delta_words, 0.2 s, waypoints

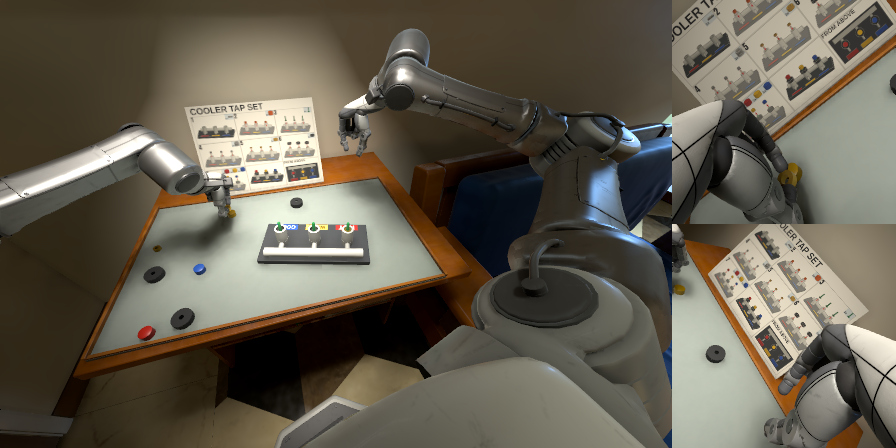R 45 282 577, 0 100 0, -69 0 72, 16, tips 15 28 134, 17 74 136, 7 47 80, -11 43 71. L -316 424 498, -2 100 6, 18 6 -98, 6, tips 17 -34 123, 18 -65 124, 7 -47 75, -11 -44 66. Base. Camera 506, 0 70 71, 100 0 0

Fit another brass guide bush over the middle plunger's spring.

R right 0 tipaway 0 open 1t500500500i500500500m500499500r500501500 L right 48 up 14 near 15 tipnear 1 cw 1 close 6t500497499i500503499m500500501r500500501 B500500500
